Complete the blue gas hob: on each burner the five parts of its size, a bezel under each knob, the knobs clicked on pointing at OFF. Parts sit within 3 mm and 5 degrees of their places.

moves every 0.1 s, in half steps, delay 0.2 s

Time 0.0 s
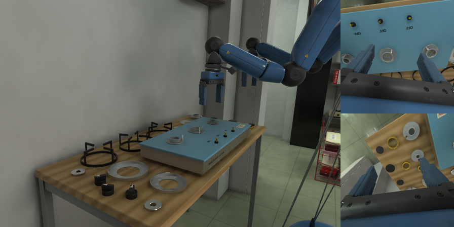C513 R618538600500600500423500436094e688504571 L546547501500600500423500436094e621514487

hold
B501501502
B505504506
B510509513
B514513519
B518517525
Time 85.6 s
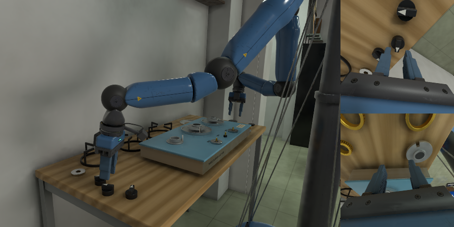C513 R597580594485594469592502461048e642533541 L458588415486599503483500401029e541512435

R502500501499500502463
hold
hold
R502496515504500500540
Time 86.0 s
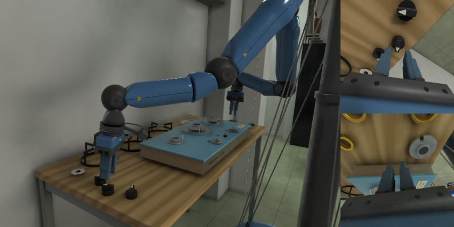C513 R596579593484593469592503460008e642533541 L458588416486599503483500401029e541512435

R506492536510500499540
R522488562518500492540
R541486580523502488540
R562482576523502485540
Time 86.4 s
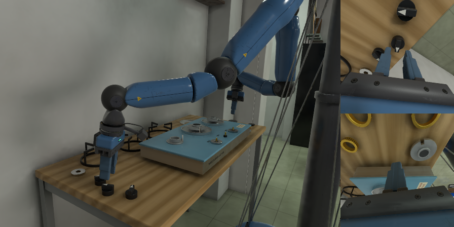C513 R596579597484595472592504461000e641533543 L458588415486599503483500401029e541512435

R574482560519500483540
R562484537514500488533
R544490517509500493500
R523496504505500496500
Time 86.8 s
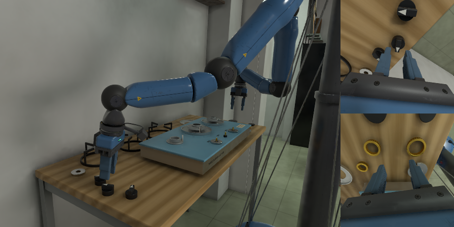C513 R608575613493599488592501460058e638533546 L458588416486599503483500401029e541512435

hold
hold
hold
R503512490494500506500
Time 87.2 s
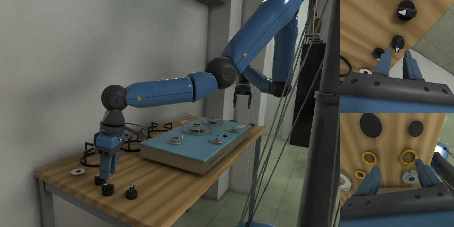C513 R614574615497600492592500460076e638533545 L458588415486599503483500401029e541512435

R506526478486500512500
R508536470481500512500
R511544465481498509500
R514546464480498507500
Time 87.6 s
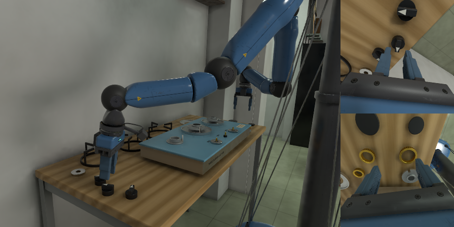C513 R615577613492599487592502460076e638533544 L458588416486599503483500401029e541512435

R514544464480500507500
R511538469484500504500
R510530476487500502500
R505516487493500500500
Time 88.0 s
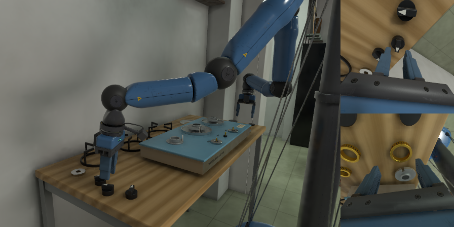C513 R618587605486595471592502461076e638533543 L458588416486599503483500401029e541512435

hold
hold
hold
hold
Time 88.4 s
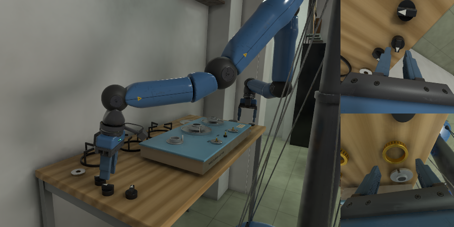C513 R619591602485593466592500461076e638533542 L458588416486599503483500401029e541512435

R500514500
R501528498
R501532498
R500530500
R500526500
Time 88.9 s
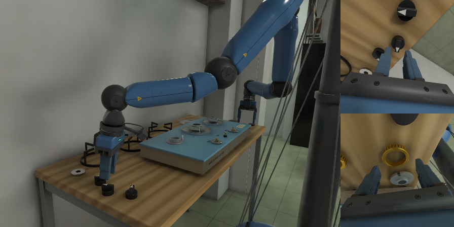C513 R619595601485593466592500461076e638533543 L458588416486599503483500401029e541512435

R500518500
R500510500
hold
hold
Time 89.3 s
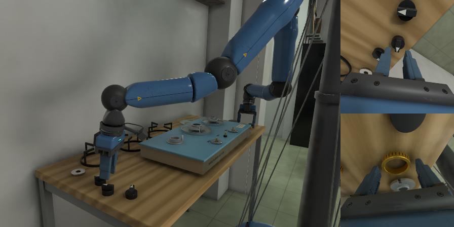C513 R619600601485593466592500461076e638533543 L458588416486599503483500401029e541512435

R500498500500500500472
hold
hold
hold
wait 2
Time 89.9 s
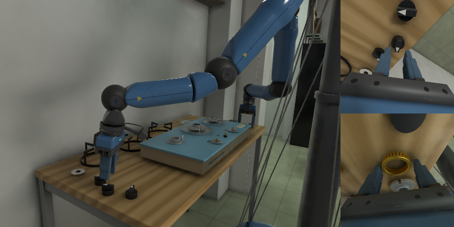C513 R619600601485593466592500461061e638533543 L458588416486599503483500401029e541512435

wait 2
R498486499
R491468499
R471448494
R446432489
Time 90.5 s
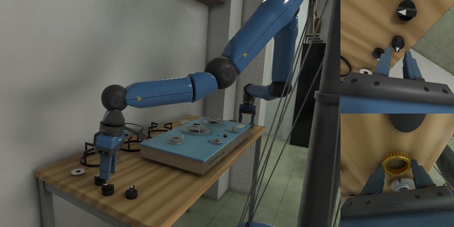C513 R618599601485593466592500461059e638533543 L458588416486599503483500401029e541512435

R415432478502500504500
R394440467504500505500
R387444456502500504500
R388446450
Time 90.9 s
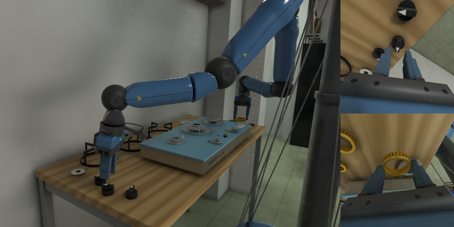C513 R607586599485593467592501461059e640533542 L458588416486599503483500401029e541512435

R390448442500500504500
R392450436
R395460426495502501500
R398474417492502498500
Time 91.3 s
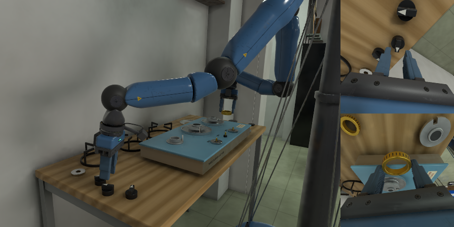C513 R582574588484594469592503461059e642533545 L458588416486599503483500401029e541512435

R403486408495500497500
R409494402
R416496395
R425496388
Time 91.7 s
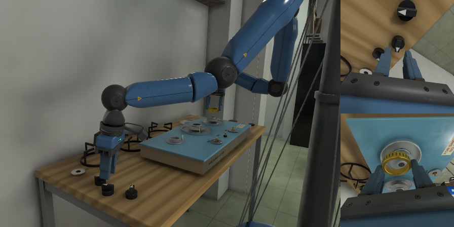C513 R560568570486593467592500461059e636534552 L458588416486599503483500401029e541512435

R432496383
R439498383
R450498392497500501500
R463498406
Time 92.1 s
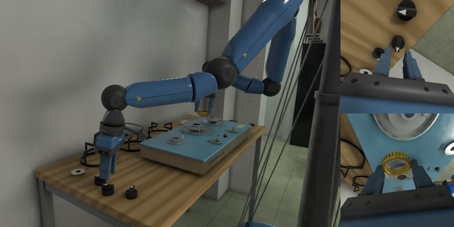C513 R543567545486593467592500461059e628533553 L458588416486599503483500401029e541512435

R478498431
R489498456
R497498482
hold
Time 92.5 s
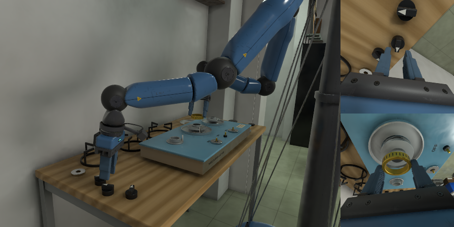C513 R535567525486593466592500461059e621532550 L458588415487599503483500401029e541512435

R500498500
hold
R500502500 L500502500
R500512500 L500508500
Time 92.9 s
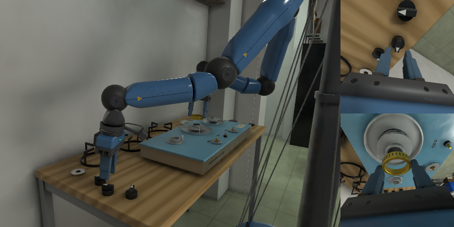C513 R535567523485593466592500461059e620532550 L458588416486599503483500401029e541512435

R501522503 L500516500
R501526503 L500522500
R501528503 L500526500
R502522501 L499524502
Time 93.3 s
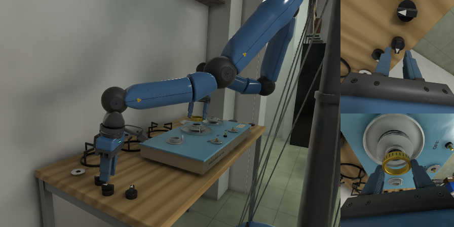C513 R534570523485593466592500461059e621532550 L458590416487599503483500401029e540512435

R502516501 L500520500
R502512501 L502518501
R502510501 L500516500
L500508500
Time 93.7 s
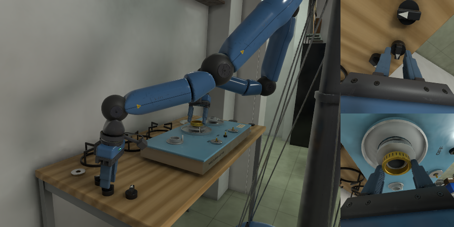C513 R535575523485593466592500461059e622532550 L458596416487599503483500401029e538509434

hold
R500502500500500500512 L502500501500500500471
hold
L500500500
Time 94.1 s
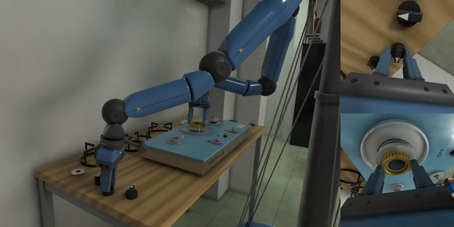C513 R535576523485593465592500461059e622533550 L458598416486599503483500401029e536508434

hold
hold
hold
hold
hold
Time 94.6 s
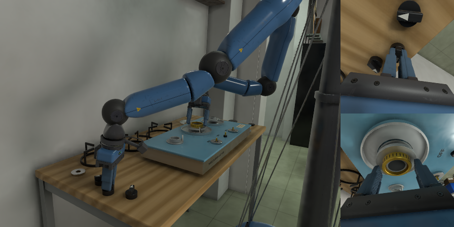C513 R535577523485593465592500461071e622533550 L458598416486599503483500401011e536508434

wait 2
R500484500 L503486502
R503470502500500500504 L508470507
R511464513500502500500 L525458520500502500500
R517466526501506498500 L542450532500506500500
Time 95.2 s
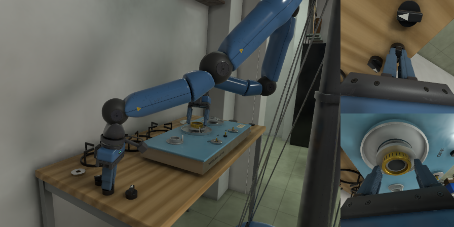C513 R535575523485593465592500461071e622532550 L458597416486599503483500401011e538509434

R528474542503510499500 L559450542500508500500
R542488567504518498500 L576456556500508500500
R555500588505528496500 L590462567501510498500
R564504603506536497500 L600464575501512498500
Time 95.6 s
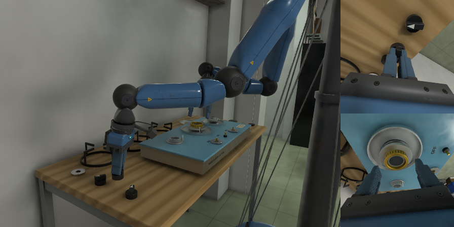C513 R538568529484593467590500457075e625533551 L466587422486599503479500402011e551520440

R570506613508544495500 L606464579501514498500
R572506617510550492500 L610466581501516498500
R574506618511554490500 L610470581501518498500
R574506618509558489500 L607478582500518500500
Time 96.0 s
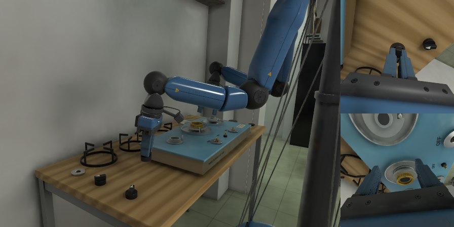C513 R552569551479595476575500434075e640534551 L487578438486599504471500404011e574530448

R574510618507560488500 L609484583500518500500
R574516618506562485500 L611486584501518498500
R574524618506562485500 L609486583501516498500
R573536616504562486500 L611486584501514498500
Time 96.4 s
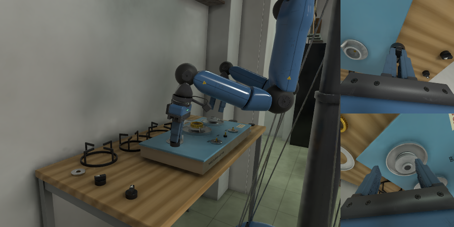C513 R568570577479597490541499409075e648533545 L511573456487599505459499409011e597534451

R574542614502560485500 L610486581503514499500
R574544611502558485500 L599492572503512499500
R572546610501556487500 L583496563501508498500
R572546610500550488500 L559500546501504498500
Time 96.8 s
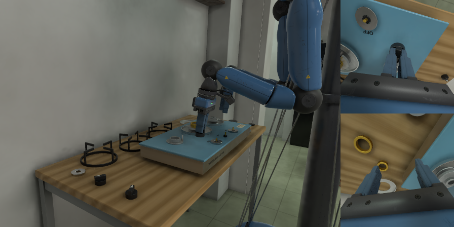C513 R584577602488599499496499400075e644533543 L535569474487599507449499414011e615532445

R571544607499544490500 L535504528
R563540598498536492500 L513502513501502498500
R553532583498528492500 L504500505
R538522557499518495500
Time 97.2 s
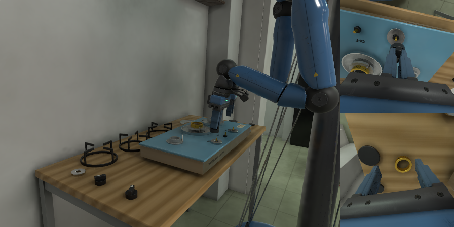C513 R600587625496600501459499409075e636534552 L549569484488599508445500416011e620529435

R522512534501510498500
R510506515
hold
hold
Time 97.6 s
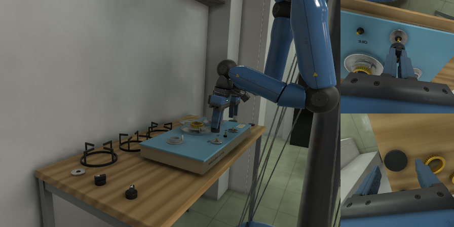C513 R609592638499600499445499416075e633533562 L549569485489599508445500417011e619530435

hold
L500500500
hold
R500502500 L504506498
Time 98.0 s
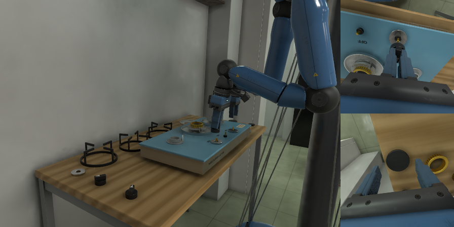C513 R609593639500600500445500416075e633533562 L549569485489599508445500417011e619530435

R500504500 L508514495
R500508500 L510520494
R500512500 L508522495
R499512497 L504522498
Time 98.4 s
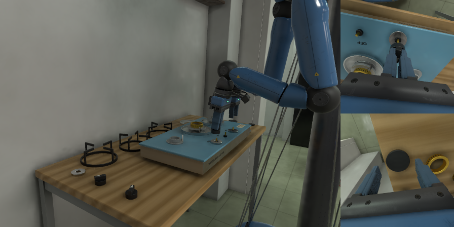C513 R609593639500600500445500416075e633533562 L550570484489599508445500417011e620529435

R499514497 L503522499
R501514498 L502520501
R500512500 L500516500
R498510499 L500514500
